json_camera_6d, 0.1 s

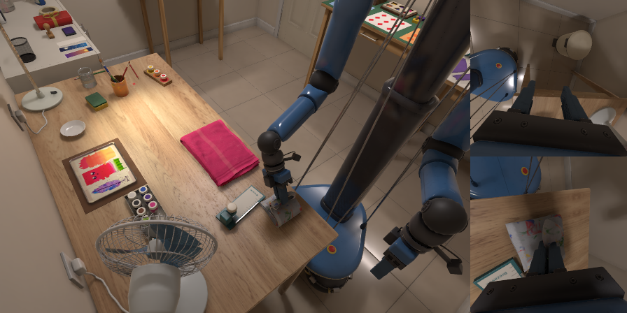R 167 151 996, 26 87 41, 56 21 -80, 9. L 383 283 729, -21 72 66, -77 29 -56, 52. Base. Camera 1656, 5 -64 -76
{"right": {"position": [0.167, 0.151, 0.996], "rotation": [0.790, -0.438, 0.430, 0.555, 0.212, -0.804], "gripper": 0.009}, "left": {"position": [0.383, 0.283, 0.729], "rotation": [0.598, 0.629, -0.497, -0.773, 0.291, -0.563], "gripper": 0.052}, "base": [0.000, 0.000, 0.000]}

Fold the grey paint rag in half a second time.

{"right": {"position": [0.159, 0.150, 1.008], "rotation": [0.790, -0.436, 0.431, 0.551, 0.194, -0.812], "gripper": 0.007}, "left": {"position": [0.383, 0.283, 0.729], "rotation": [0.598, 0.629, -0.497, -0.773, 0.291, -0.563], "gripper": 0.052}, "base": [0.000, 0.000, 0.000]}
